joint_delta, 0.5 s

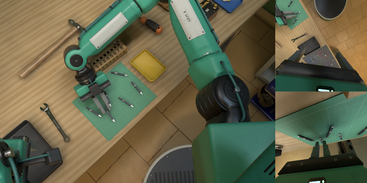R joints 106 76 -120 113 134 -76 82, 406 -316 28, -38 59 -71, -84 -54 0, 13. L joints 122 6 -94 78 -59 96 -108, 541 -73 311, 0 0 -100, 0 100 0, 110. Torso joints 547. Camera 313 -14 930, -2 -37 -93, -100 5 1

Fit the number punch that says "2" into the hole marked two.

R486496497495495512490500
